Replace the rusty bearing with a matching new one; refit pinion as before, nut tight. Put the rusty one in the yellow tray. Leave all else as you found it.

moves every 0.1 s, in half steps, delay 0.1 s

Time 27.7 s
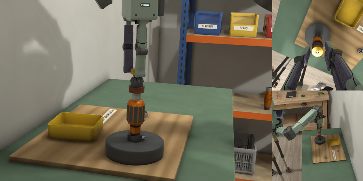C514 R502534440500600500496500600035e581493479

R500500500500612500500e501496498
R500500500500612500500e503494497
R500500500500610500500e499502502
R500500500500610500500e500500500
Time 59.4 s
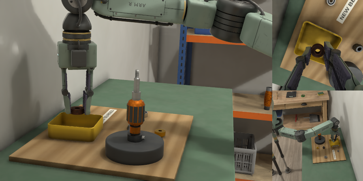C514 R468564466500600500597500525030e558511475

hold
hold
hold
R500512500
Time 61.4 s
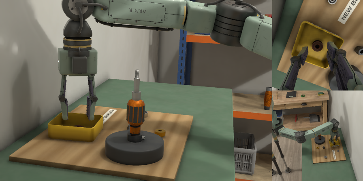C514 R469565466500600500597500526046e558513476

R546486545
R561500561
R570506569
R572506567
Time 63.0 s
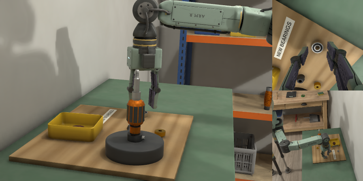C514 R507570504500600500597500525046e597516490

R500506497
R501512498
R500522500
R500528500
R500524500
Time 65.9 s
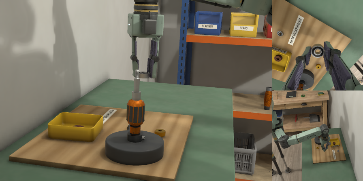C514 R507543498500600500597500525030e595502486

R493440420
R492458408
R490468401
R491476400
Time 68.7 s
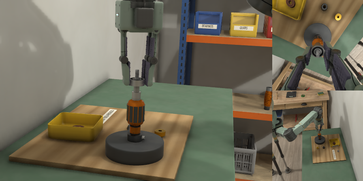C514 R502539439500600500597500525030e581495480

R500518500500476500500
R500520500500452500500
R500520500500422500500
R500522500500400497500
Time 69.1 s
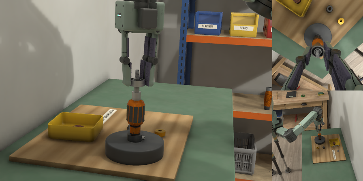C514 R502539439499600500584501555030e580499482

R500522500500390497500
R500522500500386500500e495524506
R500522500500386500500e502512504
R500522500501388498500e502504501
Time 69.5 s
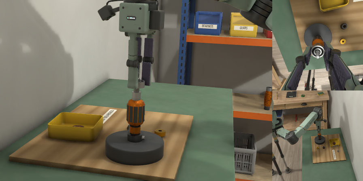C514 R502540439499600500518500598030e578503483

R500522500500388497500e499510504
R500522500498388499500e503504503
R500522500500388500500e499514504
R500520500500390500500e500510503
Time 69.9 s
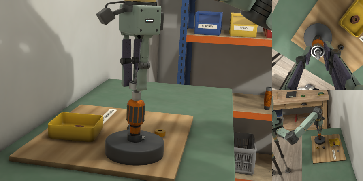C514 R502541439499600500440499580030e578504483

R500520500500386497500e499512504
R500520500500390497500e503502503
R500520500500412500500e503504503
R500520500500434500500e503512505
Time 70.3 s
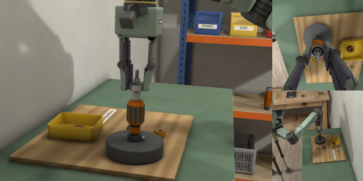C514 R502541439499600500401499517030e578503483

R499520502500464497500e496516505
R500520500500486497500
hold
hold
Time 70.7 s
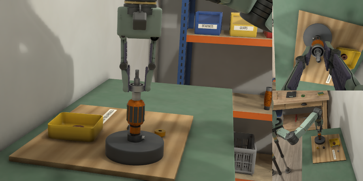C514 R502542439499600500400499501030e578504483

R500520500498478499500
R500520500498452499500e506502502
R499520502500426497500e503498500
R500520500501406498500e497512503
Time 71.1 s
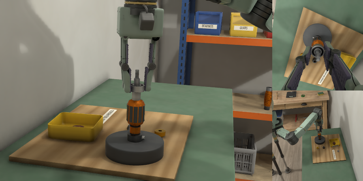C514 R502542439499600500404499471030e578504483

R500518500501398498500e500506503
R500518500498396499500e500508503
R500518500498396499500e502502501
R500518500500392500500e499508502
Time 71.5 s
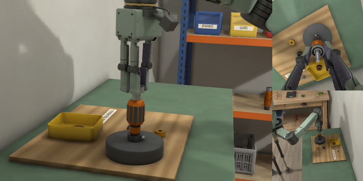C514 R502542440499600500451499413030e579504483

R500518500501396498500e490526505
R500518500501398498500e496510502
R500518500500414497500e502500501
R500516500501436498500e499506502
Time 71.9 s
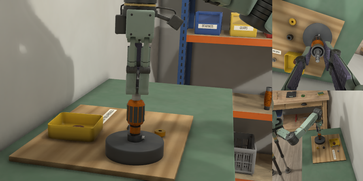C514 R502543440499600500518500402030e578505483

R500516500501464498500
hold
hold
R500512500
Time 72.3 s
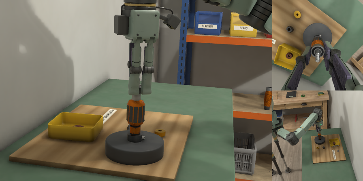C514 R502543439499600500532500405030e578506483

R500506500
R500502500
R500496500
hold
R500494500
hold
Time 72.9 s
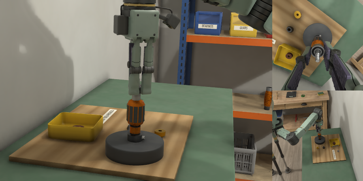C514 R502543439500600500533500406030e578506483

R500494500500498500500
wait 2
R502496501500498500514
hold
R500488500500502500500
R501472498500506500500
R501438498500516500500
R502406501499526502500
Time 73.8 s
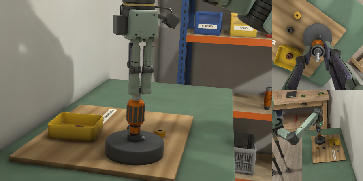C514 R502540440501600500527500404032e577504483

R504404514500530503500
R499450531501532498500
R495486561500534497500
R496508587500534500500
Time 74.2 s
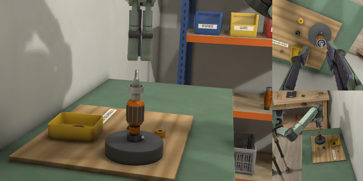C514 R502525444500600500507500400044e579496480

R499530597500532500500e531514516
R498550594500530500500e530520518
R497572577501532498500
R497590556501532498500
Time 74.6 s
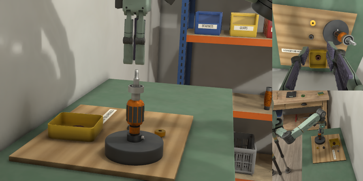C514 R501533465500600499483499401044e585499483

R498606530502532501500
R500610513502532501500
R500602503500528500500
R500586500500520500500
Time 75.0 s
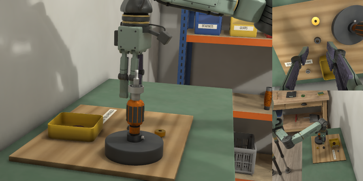C514 R501558470500600500458500409044e588511488

R500564500502512501500
R500540500
R501516498
hold
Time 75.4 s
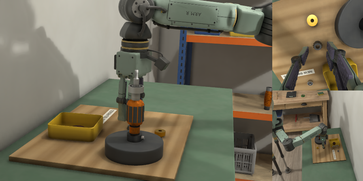C514 R501568470500600500453500412044e589515489

hold
hold
R500506500
R500516500
R500528500
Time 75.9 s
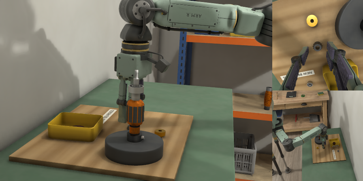C514 R501570470500600500453500412044e589516489

R500534500
R500530500
R500520500
hold
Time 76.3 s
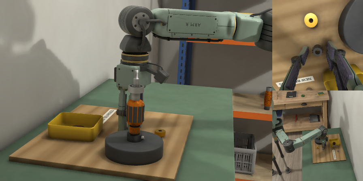C514 R501576470500600500453500412044e589519490

R500502500
hold
hold
R500500500500500500474
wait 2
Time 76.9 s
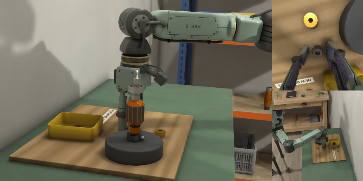C514 R501576470500600500453500412038e589519490

hold
hold
hold
hold
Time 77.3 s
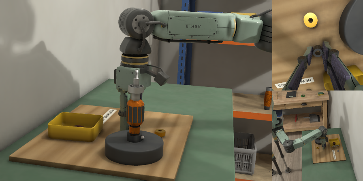C514 R501576470500600500453500412023e589519490

hold
R500494500
R500484500
R500466500
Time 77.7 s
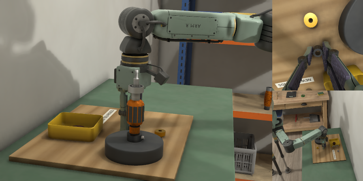C514 R501574470500600500453500412023e589518490

R499446502500498500500
R500426500498496499500
R500412500498494499500
R501402498500494500500
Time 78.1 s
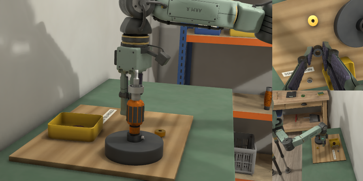C514 R501562470500600500455500411023e589514489

R500398494
R500400484500496500500
R501406472501494498500
R501420453501494498500
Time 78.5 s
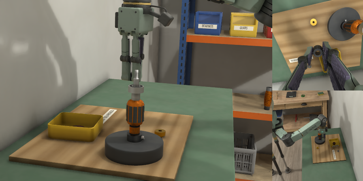C514 R501538467500600500459500409023e587501485

R501430432500496500500
R503448420500496500500e483462477
R504466413498496499500e481466479
R502482418498496499500
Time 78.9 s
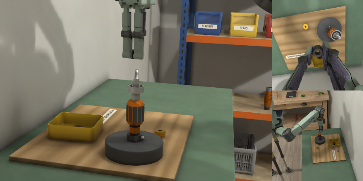C514 R502527453500600501461500408023e584495481

R502498430500496500500
R502510454
R501518477497498500500
R501516493
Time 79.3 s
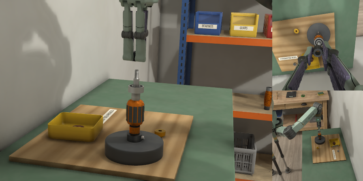C514 R502527440500600500464500407023e580492478

R500508500
hold
hold
R500510500
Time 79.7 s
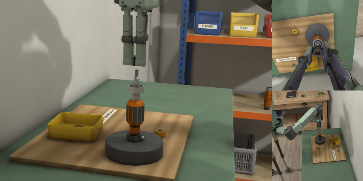C514 R502528439500600500464500407023e580493479

R500522500
R500532500
R500534500
R499532502
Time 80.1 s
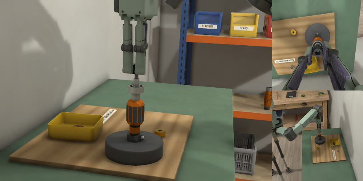C514 R502534439500600500464500407023e580495480

R500526500
R500522500
R500516500
R500510500
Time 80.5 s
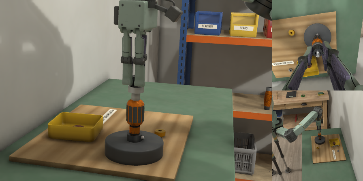C514 R502539440500600500464500407023e580498481

hold
hold
R500502500500500500517
R500498500
R500488500
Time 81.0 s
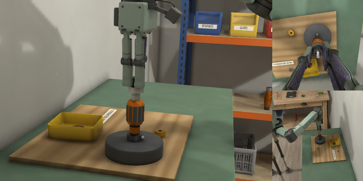C514 R502539440500600500464500407028e580498481

R500472500
R500450500500496500500
R502434504500494500500e500468484
R514444520
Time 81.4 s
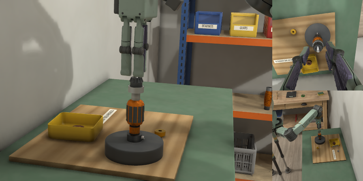C514 R502530440500600500466500406040e580494479

R526464543500496500500
R539488568500494500500
R549508582500494500500
R551534581501494498500
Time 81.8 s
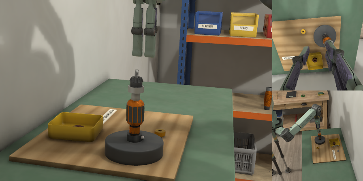C514 R510526453500600500469499405040e590495483

R544558572501494498500
R528582550500494500500e549548523
R516598530500494500500
R510606513501494498500
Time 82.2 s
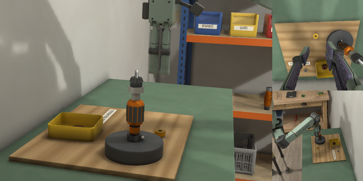C514 R517542465500600500474500403040e601506488

R503606503
R500600500500496500500
R500584500
R500560500500498500500
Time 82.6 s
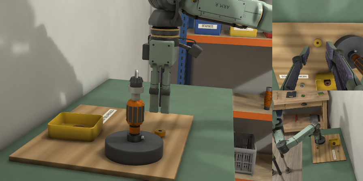C514 R517564465500600500477500403040e603518491

R500536500
R501516498
hold
hold
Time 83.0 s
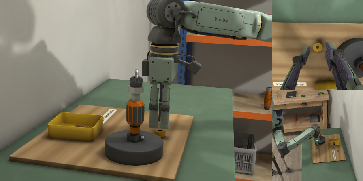C514 R518569465500600500477500403040e603520492

hold
R499506502
R497514500
R498524499
R500530500
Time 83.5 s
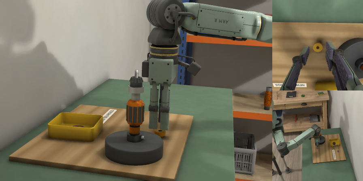C514 R517571465500600500477500403040e603521492

R500526500
R500516500
R500508500
hold
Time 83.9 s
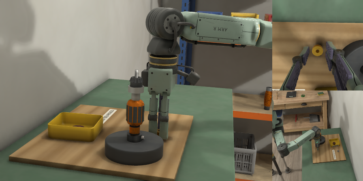C514 R517576465500600500477500403040e603523492

hold
hold
R500500500500500500479
hold
hold
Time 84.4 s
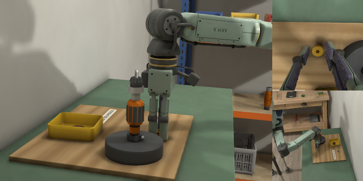C514 R517576465500600500477500403039e603523492

hold
hold
hold
hold
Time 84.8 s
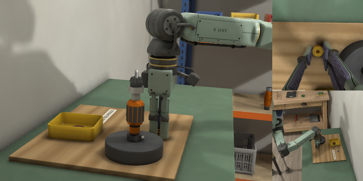C514 R517576466500600500477500403024e603523492

hold
R500494500500498500500
R500484500500496500500
R500466500500492500500
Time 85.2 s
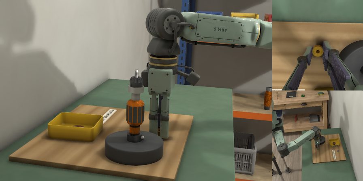C514 R517575466500600500478500402024e603523492

R500444500500486500500
R500422500500482500500
R500406500500480500500
R500402500500478500500
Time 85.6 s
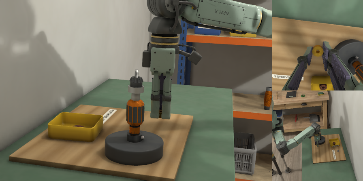C514 R517558466500600500491500400024e602516491

R500400500500478500500
R495398493500478500500
R490404481500480500500
R479412463500480500500
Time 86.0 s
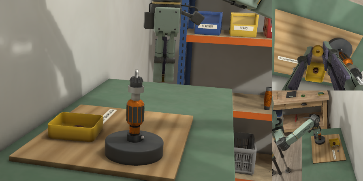C514 R516536464499600500508500400024e598506488

R466430447501480498500e447454476
R457448431501478498500e434458472
R452470421500478500500e431472472
R455490424499480502500
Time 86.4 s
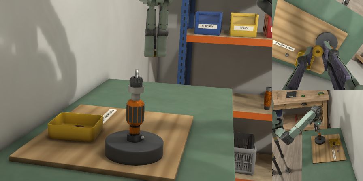C514 R508524449500600500524500403024e584497482

R461506438499484502500
R474516457500490500500
R489520480500496500500
R495518493499498502500
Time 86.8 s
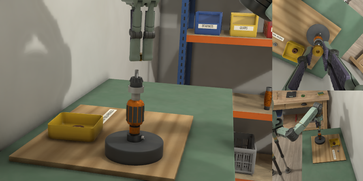C514 R502527439500600500532500405024e576498480

hold
hold
hold
R502506501
R500514503
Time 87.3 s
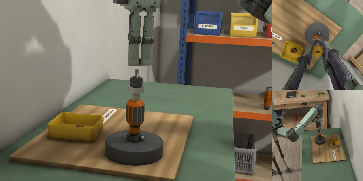C514 R502528439500600500532500405024e576499480

R499516502
R500514500
R500512500
R500512500
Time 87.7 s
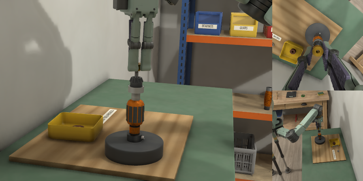C514 R502532440500600500532500405024e577501481

R500512500
R500510500500504500500
R500506500500524500500
R500506500500548500500
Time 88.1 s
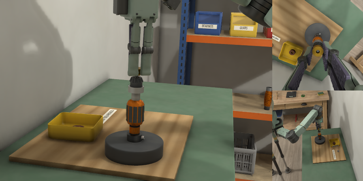C514 R502533440500600500529500404024e577501481

R500506500500578500500e517468493
R500506500501600498500
R500506500501610498500
R500506500500612500500e509482492
